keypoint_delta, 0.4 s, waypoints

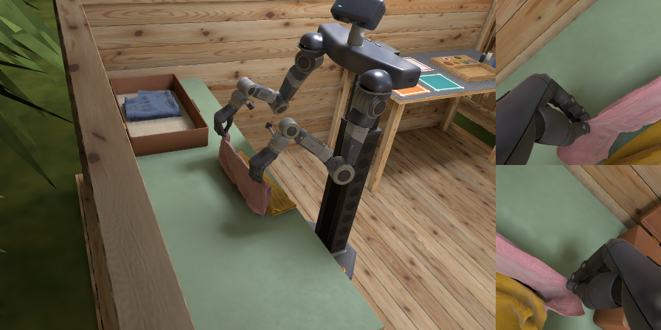R -22 1002 1650, 5 100 2, -89 5 -45, 0, tips 14 48 122, 22 47 124, 3 52 126, -12 47 122, -28 49 109. L 123 999 1339, 4 100 2, 89 -5 45, 0, tips 15 -38 125, 22 -52 126, 6 -51 125, -12 -47 121, -28 -49 110. Base. Camera 1165, 5 58 82, 100 -9 0

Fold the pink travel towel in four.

R481523490511498508511501508t508536475i495477486m503485492r500501500l500501500 L477525489513498506513500507t507451469i496529485m499513493r500500500l500500500 B500500500
